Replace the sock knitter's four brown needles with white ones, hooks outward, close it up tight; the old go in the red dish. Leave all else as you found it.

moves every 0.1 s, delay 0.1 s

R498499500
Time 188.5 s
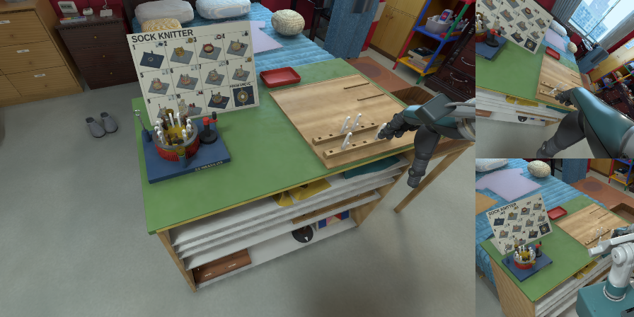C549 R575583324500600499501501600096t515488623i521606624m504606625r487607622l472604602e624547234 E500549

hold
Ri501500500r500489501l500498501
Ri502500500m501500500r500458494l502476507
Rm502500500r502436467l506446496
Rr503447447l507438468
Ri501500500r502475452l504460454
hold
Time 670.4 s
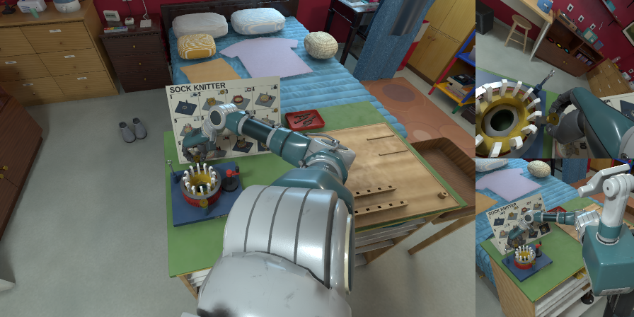C551 R464663384500600500405501532018t515531624i523563625m506565625r490541557l478541552e549606325 E430550

R500499499500551500500
R500499499501543500500
R500499500501525500500
hold
hold
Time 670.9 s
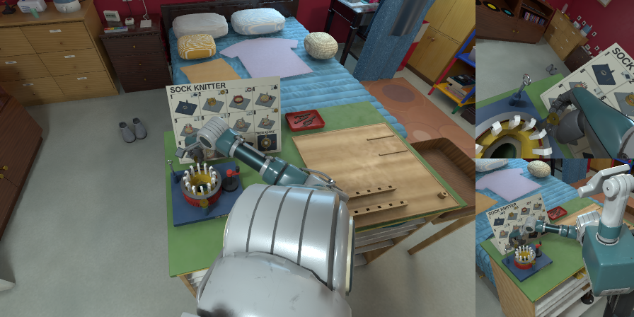C550 R464663385500600500438500578018t515531624i523563625m506564625r490542556l478542551e545618316 E430550

hold
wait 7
Rt500511497i499495499m500494498r500501500
R500499499500496500500t500503500i500499500m500499500r500501500
R500499499500479500500t500499500i500501500m500501500r500499500
R501499499500461500500t500499500i500502500m500502500r500499500e514470525
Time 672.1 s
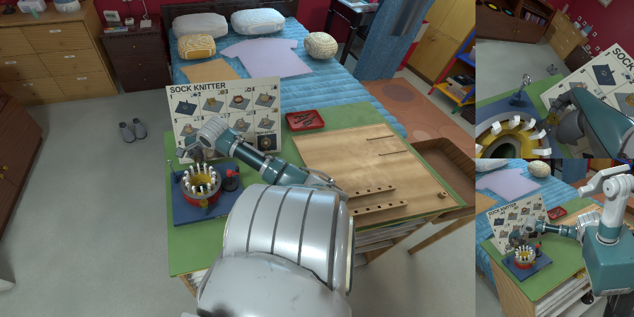C550 R464663385500600500434500575020t516529625i523564625m506565625r490543556l478542551e545617316 E430550

R502499500500452500500t500498500i500502500m500502500
R501499500501451500500t499498500i500503500m500503500e496474528
R500499499501450500500t499497500i500503500
R500499497500447500500
R500499498500445501500t500497500r500500501l500499501
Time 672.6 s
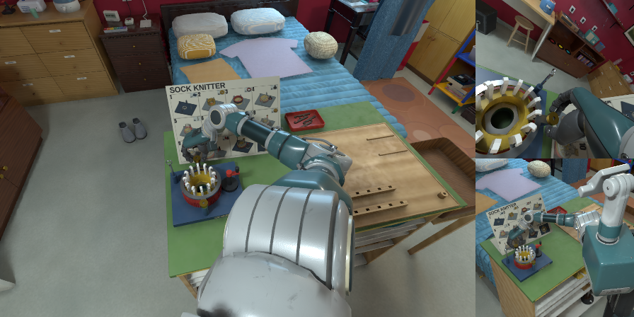C551 R464663385501600501400501494028t515526625i523569625m506568625r490542556l478542551e544603331 E430550

R500499499500444501500r500499502l500500503
R500499499500444500500r500499506l500499504
R500498498500444500500r500499504l501497504
R501497497499453500500r500500503l501498504
R501497497499473500500m501501500r500500502l501499504
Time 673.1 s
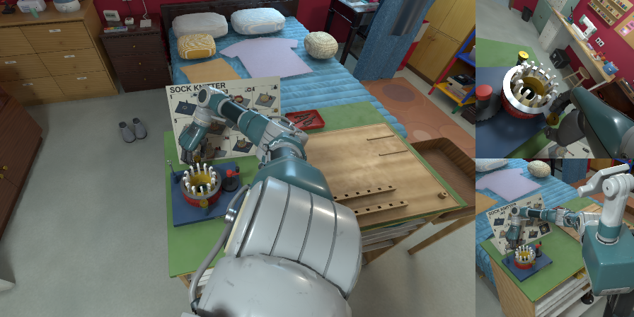C551 R464663385499600501439500421030t516524625i523569625m506569625r490540561l478539556e525599341 E430550

Rr500500502
Rr500500502
Rr500500502l500500501
Rr500500502
Rt499500500r500500502
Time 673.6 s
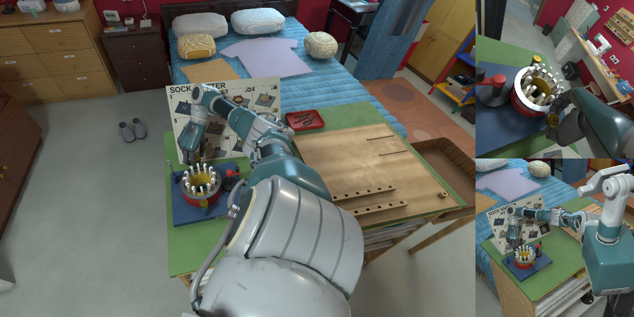C551 R465663385499600500451499413030t516524625i523569625m507570625r490540565l478539559e517597343 E430550

Rt499506500i500496500m500495500
hold
Rt500506500i500496500m500495500
Rt500501499i500495500m500495500
Rm500495500
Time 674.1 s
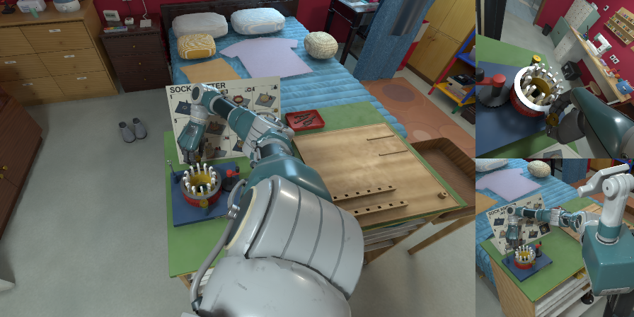C551 R465663385500600500451499413022t515528625i523565625m507565625r490540566l478539559e517597342 E430550

Ri500495500m499500500
R501499498501510500500t501509498i500499499m499498498
R501500499500530500500t502517496i499497498m499496497r500500497l501500498
R501500499500548500500t502520495i499496498m500493497
R501499498500555500500t502515496m500495498r500500497l501501497
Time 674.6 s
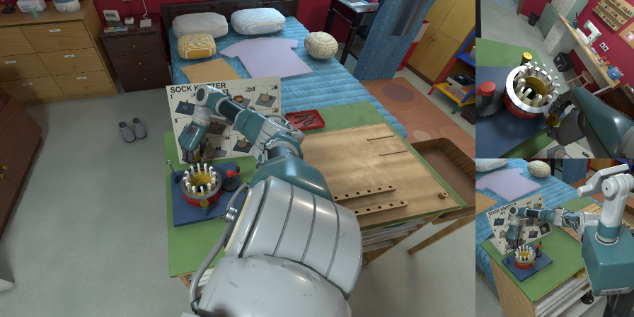C551 R465663385500600500424500435019t514530624i524564625m506563625r490540564l479539558e528599340 E430550

R501498497500556500500t502515496i499493498m500493498r500500497l501500497
R500499498500556501500t503516495i499492497m500492497
R500499498500554501500t503517495i499491498m500491497r500500497l500500498e534515472
R500498498500552501500t504517495r500500497l500500498e521523470
R500498498500550501500l500500498e511527470
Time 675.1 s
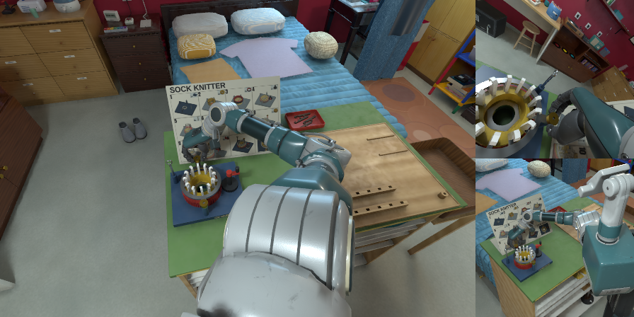C551 R464663385501600500403501522018t514530624i524563625m506563625r490540560l479540554e548605327 E430550

R499499498500550500500r500501497l500501498
R499499498500550500500
R499498499501537500500
Ri498491497r500501499l500501499
R499498499501504500500
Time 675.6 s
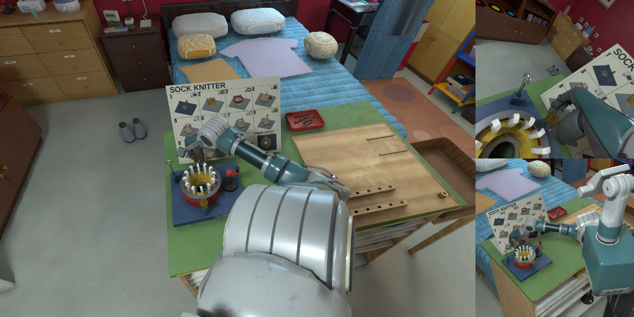C551 R464663385500600500437500578018t514530624i524563626m506563625r490541557l478541552e546616316 E430550

hold
R500498499500500500500r499501499l500501499
hold
hold
hold
hold
hold
R500497499
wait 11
Rt502511497i499495498m500495498
R500498499500496500500t500502500i500499500m500499500
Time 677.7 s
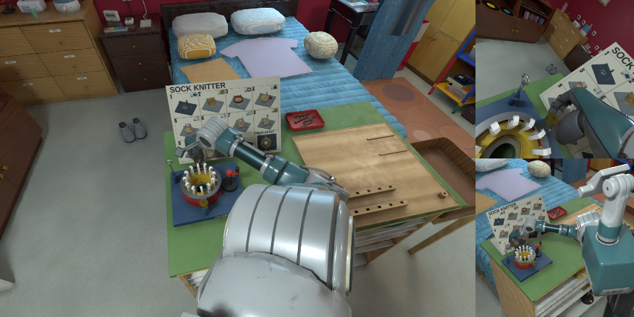C551 R464663385500600500437500578018t515530624i524563625m506563625r490542556l478542551e546617316 E430550

R500498499500480500500t500499500i500501500m500501500e508484513
R500498499500462500500t500499500i500502500m500502500
R501499499500452500500t500499500i500502500m500502500e508466530
R502500499500451500500t500498500i500503500m500503500
R501500498500450500500t500496500i500504500m500505500r500499502l500499502
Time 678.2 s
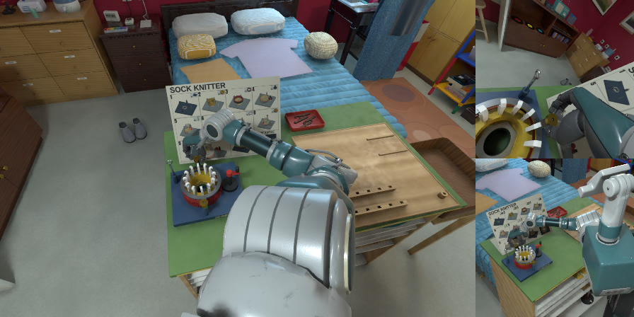C551 R464662385501600500411500545023t515527625i524565625m506565625r490542556l478542551e549607325 E430550

R501500498500448500500m500504500r500499504l500499503
R501500498500446500500t500498500l501498506
R501500498500444500500r500499506l501499503
R501499498500444500500t500501500l501498504
R501500498500443500500r500499505l501499503
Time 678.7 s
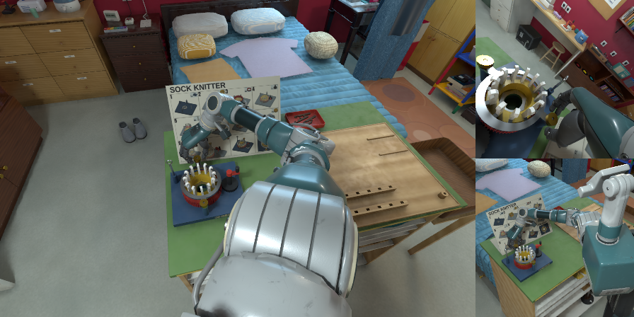C551 R464662385500600501414500449031t515523625i524569625m506569625r490541562l478540556e531599339 E430550

R501499498500453500500r500500502
R501498497499473499500r500500502l500500502
Rl500500501
hold
hold
